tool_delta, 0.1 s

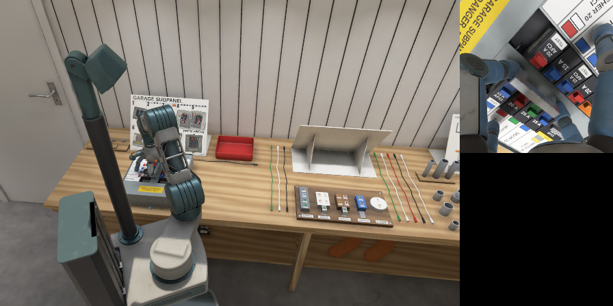R -338 1054 1107, 2 100 0, 9 -1 100, 65, tips 0 -41 156, 97 0 156, 0 43 157, -97 0 156. Base. Camera 1939, 1 65 76, 100 -1 0

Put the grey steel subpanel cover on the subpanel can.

R500500502500500500485t500533485i501500500m500451473r500500500 B500500500
